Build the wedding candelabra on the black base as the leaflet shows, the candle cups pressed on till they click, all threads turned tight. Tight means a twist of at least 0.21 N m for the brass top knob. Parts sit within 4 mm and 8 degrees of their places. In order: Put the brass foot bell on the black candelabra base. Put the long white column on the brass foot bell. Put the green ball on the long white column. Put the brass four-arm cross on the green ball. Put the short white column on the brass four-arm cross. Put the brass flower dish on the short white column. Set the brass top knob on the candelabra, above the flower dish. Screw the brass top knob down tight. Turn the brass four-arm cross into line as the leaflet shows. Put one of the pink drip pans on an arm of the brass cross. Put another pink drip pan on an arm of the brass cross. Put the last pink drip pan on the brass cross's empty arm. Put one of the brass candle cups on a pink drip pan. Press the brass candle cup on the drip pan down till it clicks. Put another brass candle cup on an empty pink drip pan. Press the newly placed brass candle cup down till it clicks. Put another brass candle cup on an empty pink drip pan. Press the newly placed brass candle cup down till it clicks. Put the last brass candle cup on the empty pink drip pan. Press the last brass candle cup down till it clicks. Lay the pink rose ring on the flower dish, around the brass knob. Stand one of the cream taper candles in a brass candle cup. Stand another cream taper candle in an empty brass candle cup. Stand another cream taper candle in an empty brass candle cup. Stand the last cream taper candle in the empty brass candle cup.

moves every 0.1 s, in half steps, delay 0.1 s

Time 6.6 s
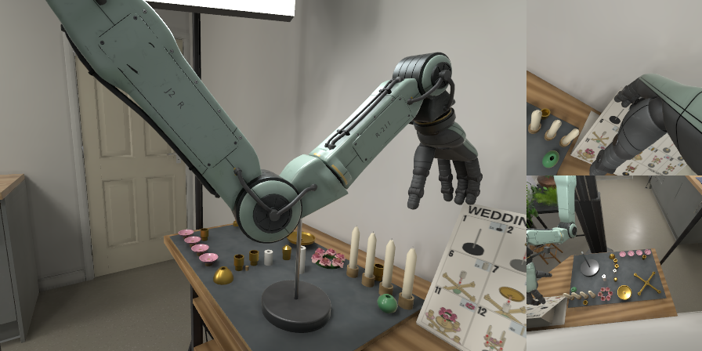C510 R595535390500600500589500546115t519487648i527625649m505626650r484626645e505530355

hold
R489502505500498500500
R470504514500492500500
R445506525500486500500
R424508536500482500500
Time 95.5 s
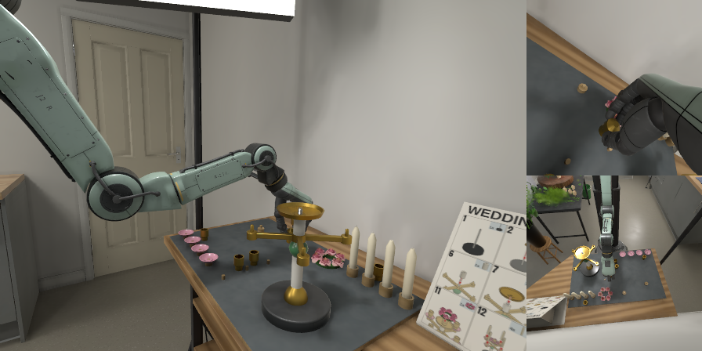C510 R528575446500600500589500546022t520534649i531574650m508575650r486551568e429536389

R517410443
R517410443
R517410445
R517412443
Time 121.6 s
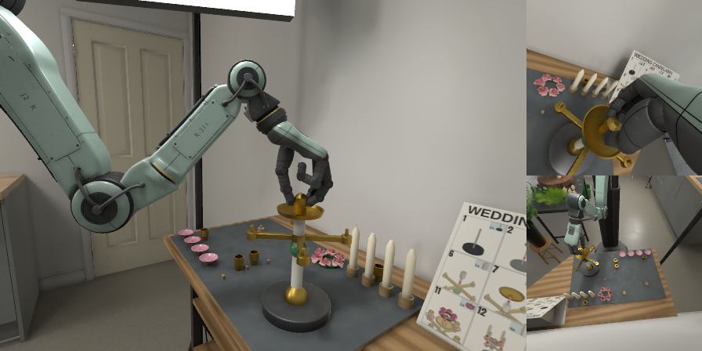C510 R525537394499600501600501498022t519536648i530577649m508578650r487550569e432536376

R502500498498592500500r500501499
R500500498498574500500t501505499i500498500m500497499
R500498498498534500500t500501500i500499500m500500501r500500501
R500498498498488500500t499500500i500501500m500501500r500499501
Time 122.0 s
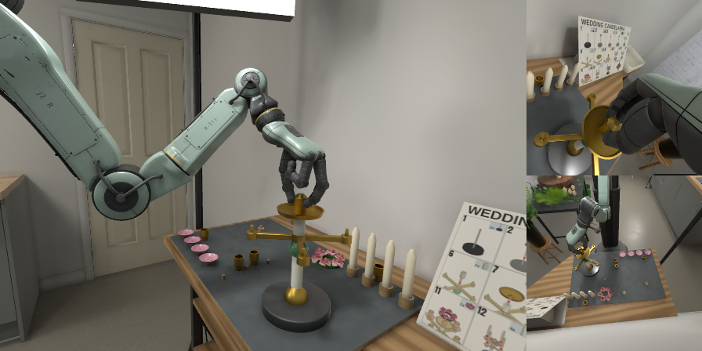C510 R525537394500600500579500439023t520536649i531577649m508578650r487551568e436533385

R500500498500442500500t500499500m500501500
R500500498500416500500i500501500m500502500
R498500498500408500500t500499500i500501500m500502500
R500500500502408500500t500498500i500503500m500502500
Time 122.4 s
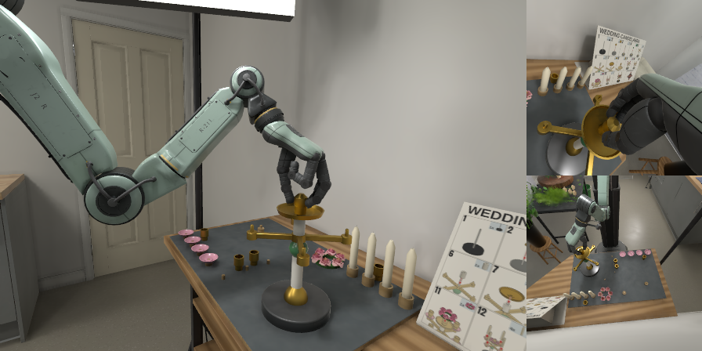C510 R525537394500600499595500468026t519534649i531578650m508579650r487550569e433535381

R500500500502412500500
R500498500502414500500t500498500r500500501
R500498500502410500500t500498500r500498506
R500498500502406500500t500502500m500499500r500498511
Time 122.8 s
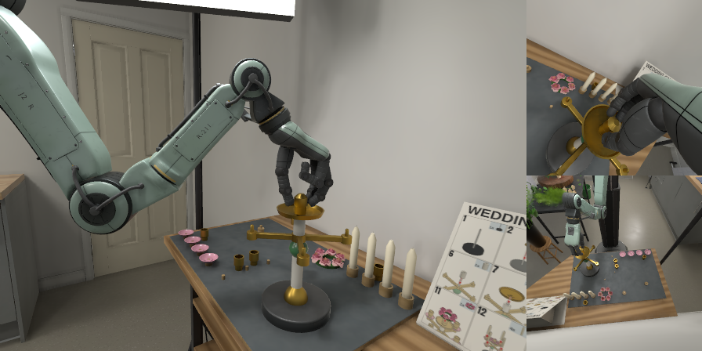C510 R525537394499600499594501534030t519532649i531581650m509581650r487550569e434536372

R500498500502406500500t500505500i500497500m500495500
R500498500502406500500i500496500
R500498500502432500500
Ri500501500m500499499
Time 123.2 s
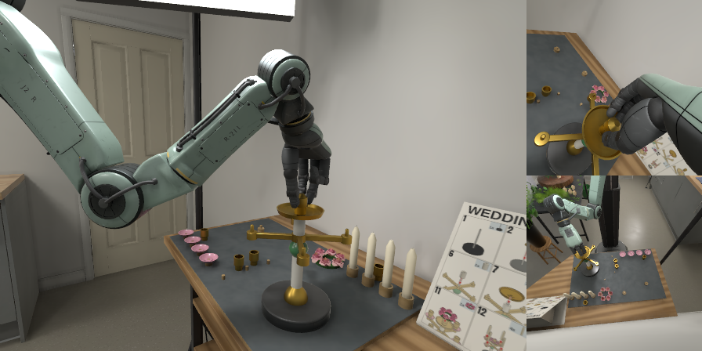C510 R525537394500600499549501587026t520534649i531579650m508578650r487548579e445530367

R500500500502522500500t500506499i499500500m500497499r500500499
R498500502502564500500t500510497i499498499m499496498r500500496
R498500502500586500500t501511497i500496499m499495498
R498500502500590500500r500500496
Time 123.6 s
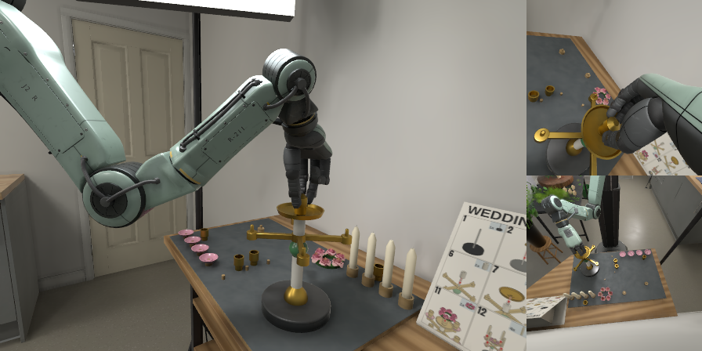C510 R525537394500600500559500581024t518535649i530578649m508577650r487548578e443531367

R500498502500590500500t503510497m500494498r500500497
R500498502500588500500r500500497
R500498502498586498500r500501497
R500498502498586498500
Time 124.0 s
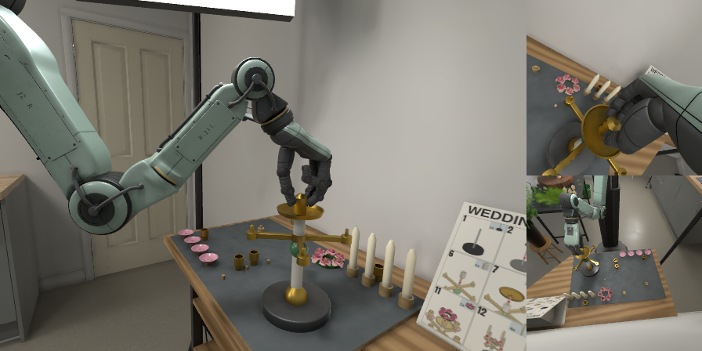C510 R525537394499600501597501526022t519536648i531578649m508577649r487549574e433536373

R500498502498588500500m500495499r500501497
R500498502498592500500
R500498502498592500500t501509498m500496499r500501497
R500498502498564500500t500504499i500499500m500498499r500500499
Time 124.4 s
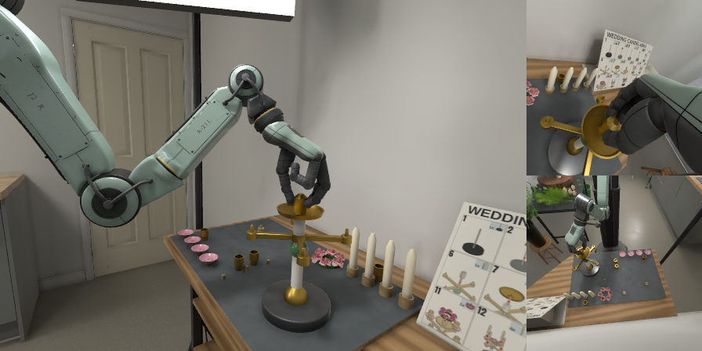C510 R525537394500600501592501460022t520536648i531578649m508577650r487550570e433535382

R500498500498522500500t499500500i500501500m500500499r500500502
R500498500498472500500t500499500m500501500
R500498500500432500500i500501500m500501500
R500498500500412500500t501499500i500501500m500501500
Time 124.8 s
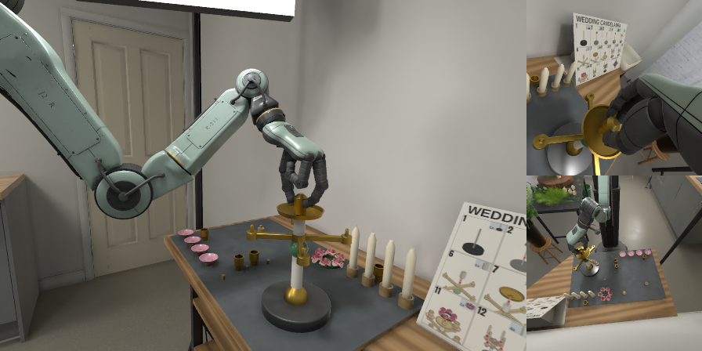C510 R525537394500600500583500444025t519535649i531579649m508578650r487550571e435534384

R500500498500410500500t500498500i500502500m500502500
R500500500502412500500i500502500m500502500
R500500500502412500500i500501500m500502500
R500500500502412500500t500498500r500499504
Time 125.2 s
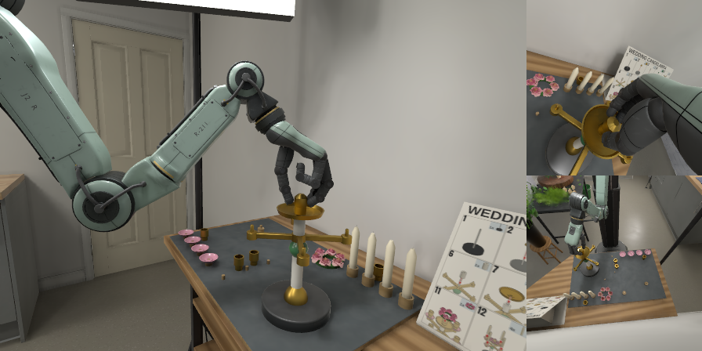C510 R525537394500600499600500507028t520533649i531581649m508580650r487550571e432536376

R500500500502410500500m500501500r500499506
R500500498502408502500t500502500m500498500r500499508
R502498498502406502500t500505500i500497500m500495500
R502498500502410500500
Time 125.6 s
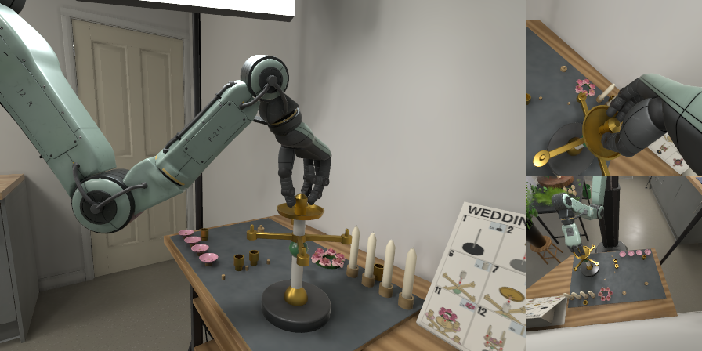C510 R525537394500600499573501569030t520532649i531581649m508581650r487549577e439533368

R500500500502442500500t500499500i500497501
Rt499501500i499501501m500499500
R498498500500496502500t500506499i499500500m500498499r500500499
Rt500509498i499499499m500497499r500500496
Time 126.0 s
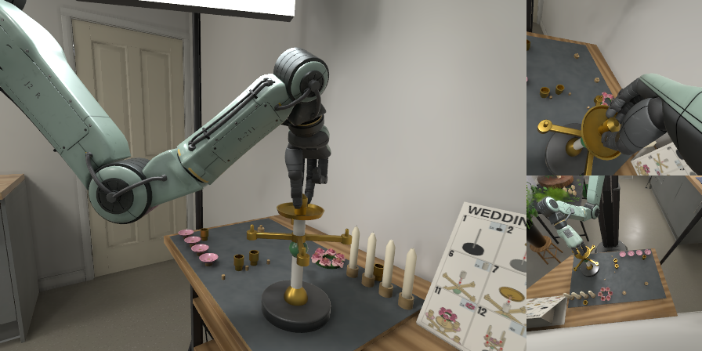C510 R525537394501600500537500593026t520533649i531578650m508577650r487549580e447528366

Rt500505499i500499499m500498499
R500500502500504500500t500505499m500497499r500500496
R498500502500536500500t500506498i500499499m500496498r500500497
R498500502500574500500t500505499m500497499r500500497
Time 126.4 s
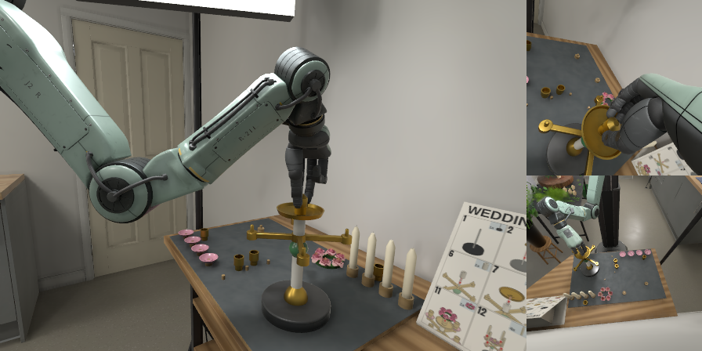C510 R525537394500600500537500593024t520535649i530578649m508577650r487549576e448528366

R498500502500590500500t501506499i500499500r500500497
R498500502500592500500t502507499m500496499r500501497
R500500502500592498500t502508498i500498500m500495498r500501497
R500500502498590498500t502508498r500501497
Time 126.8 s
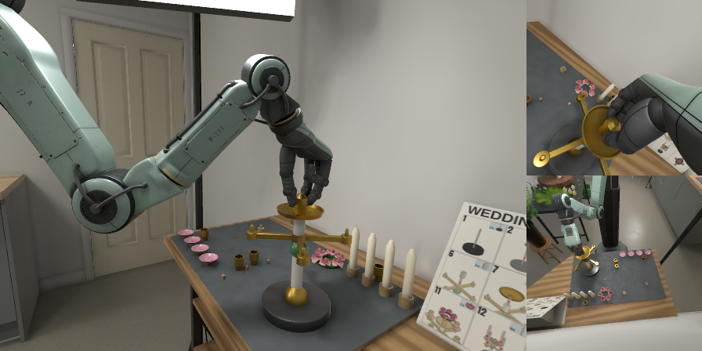C510 R525537394499600500584500554023t519535649i530578649m508578650r487549572e437534370

R500500500498588500500t502509498r500501497
R500500500498586500500t502510498i499497500m499493498
R500500500498586500500r500501498
R500500500498592500500
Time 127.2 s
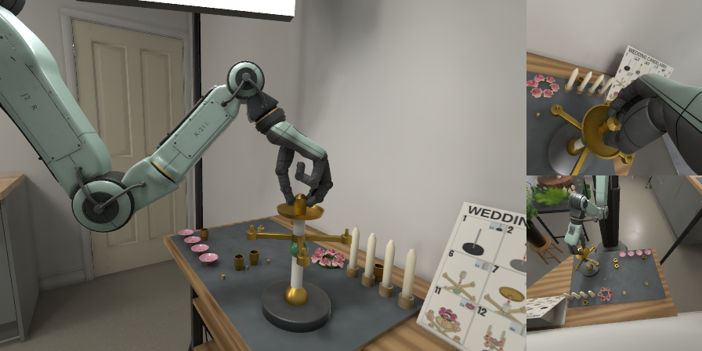C510 R525537394499600500600501490023t520536649i531578649m508577650r487550568e432536377

R500500500498590500500t500507498i500497499m500495498
R500500500498556500500t500503499i500499499m500498499r500500501
R500500500498512500500t499500500i500501500m500501500
R500500498498464500500m500501500
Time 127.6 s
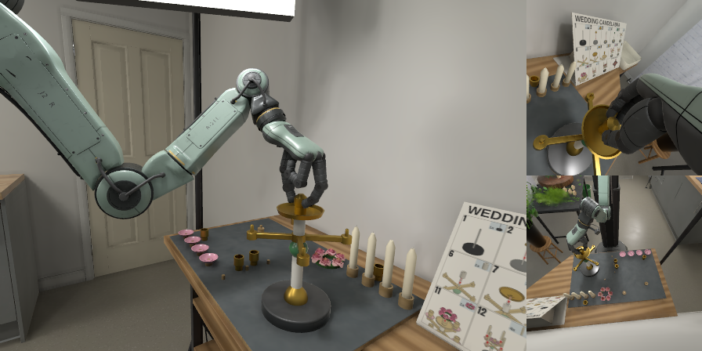C510 R525537394500600500577500437023t520536649i531577650m508577650r487551567e436533386

R500500498500426500500t500499500i500501500m500501500
R500500498502410500500i500501500m500502500
R500500500502408500500t500497500i500503500m500503500
R500500500500410498500i500503500m500503500
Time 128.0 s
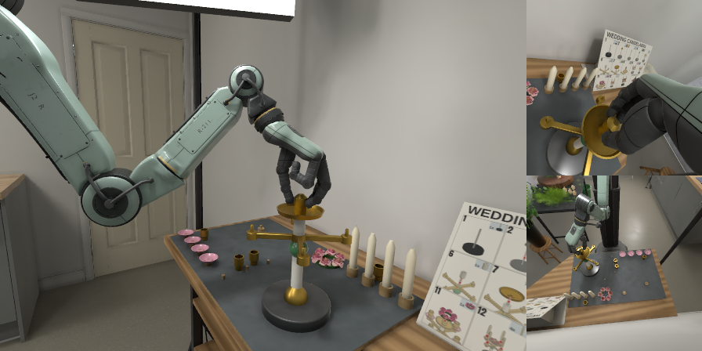C510 R525537394499600500597501477026t520534649i530579650m508579650r487551568e433536379

R500498500502412498500t500497500r500499502
R500498500502412500500r500498506
R500498500502410500500i500499500r500499506
R500498500502406500500t500504500m500497500r500499509
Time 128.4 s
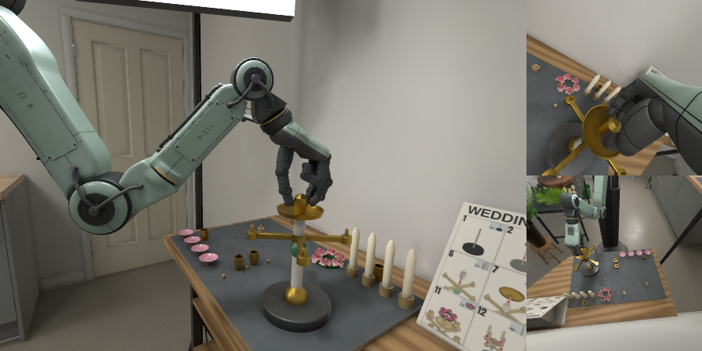C510 R525537394500600499591501542032t520531649i530582650m508582650r487550571e435535371

R502498498502404500500t500506500i500496500m500495500
R502498498502414500500i500496500m500495500r500499504
R502498500502452500500t499500500i500496500
R500498500502498500500t500503499i500501500
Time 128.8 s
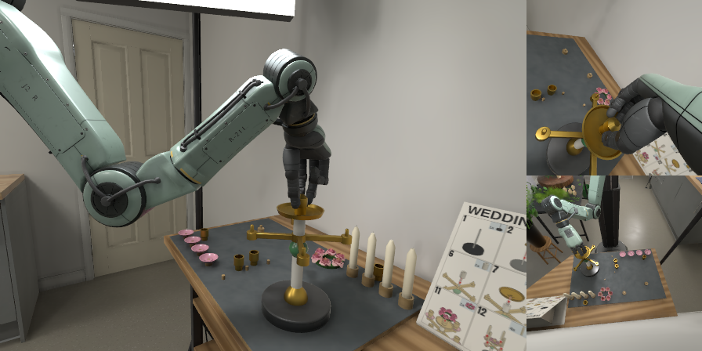C510 R525537394500600499543501590025t520534649i530579650m508578650r487549579e446529366

R498498502500546500500t500507498i500499500m500497499r500500498
R498500502500578500500t500509497i500499499m500497498r500500496
R498500502500588500500t501508498
R498500502500590500500t502509498i500498499m500496498r500500496
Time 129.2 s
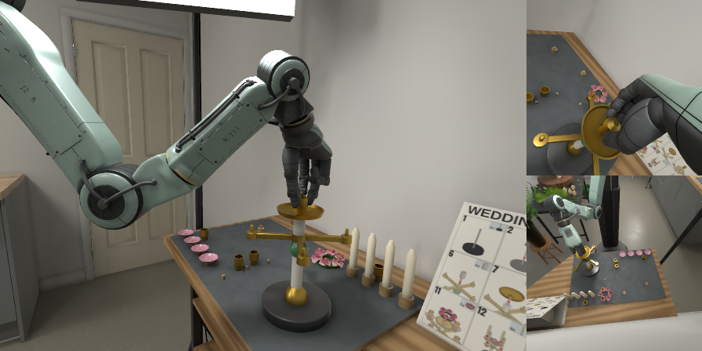C510 R525537394500600499565501576023t519535648i531578650m508577650r487548578e441532367

R500498502500590500500t503509498i499497499m500495498r500500497
R500498502500588498500r500500497
R500498502498588498500r500501497
R500498502498588498500r500501497
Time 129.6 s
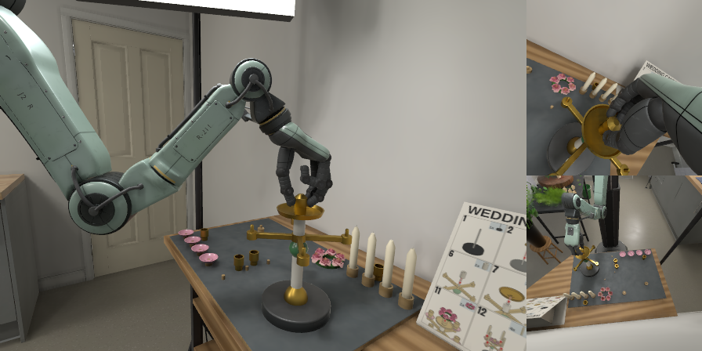C510 R525537394499600500598501518023t519536648i530578649m508577649r487548573e433536374

R500498502498590500500
R500498502498592500500r500501497
R502498500498580498500t501506499i500498500m500497499r500501499
R500498500498544498500t500501500i500499500m500499500r500500501
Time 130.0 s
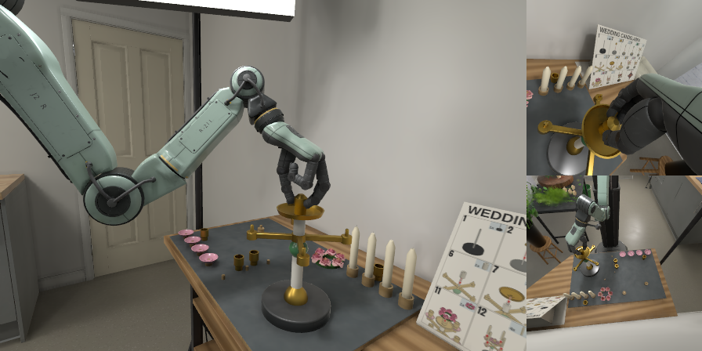C510 R525537394499600501588501452022t520536648i530578649m508577649r487550570e434535383

R500498500498498500500t500500499i500501500m500501500
R500498500500450502500t500499500m500501500
R500498498500420500500i500501500m500501500
R500500498500410500500t500499500i500502500m500501500
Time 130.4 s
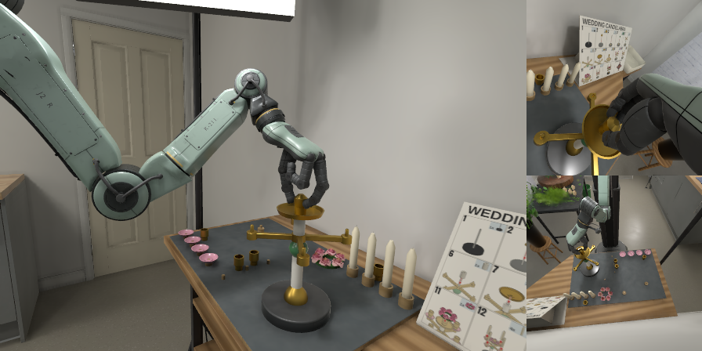C510 R525537394499600500587500450025t520535648i530579649m508578650r487550571e434534383

R500500500502410500500t500499500i500502500m500502500
R500500500502412500500
R500500500502412500500i500499500
R500498500502412500500t500498500i500499500m500501500r500499504
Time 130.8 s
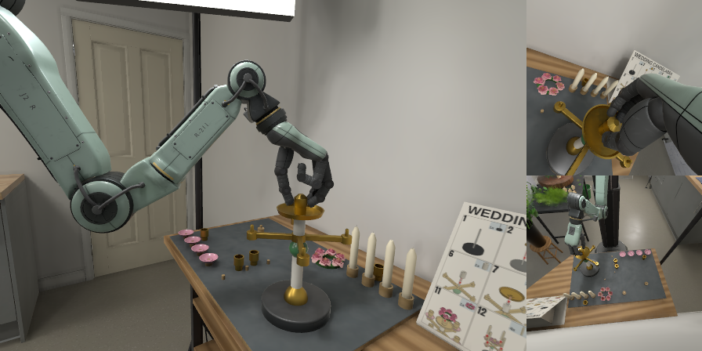C510 R525537394499600499599501515028t520533648i530581649m508580650r487550571e433536375

R500498500502410500500m500501500r500499506
R500500498502406500500t500503500i500499501m500496500r500499508
R500500498502406500500i500497501m500495500
R502498498502424500500t500504500i500496500
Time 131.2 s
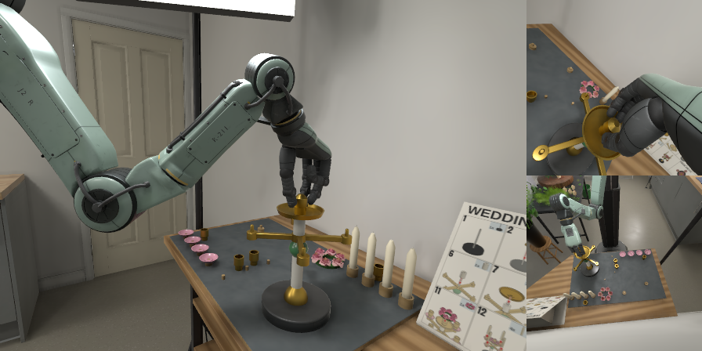C510 R525537394500600499566501575029t520532648i530580650m508580650r487548577e441532368

R502498500502460502500t500501500i500500499m500500499
Rt500505499i500499499m500499499r500500498
Rt500509497i500498499m500497498r500500496
Ri500497500
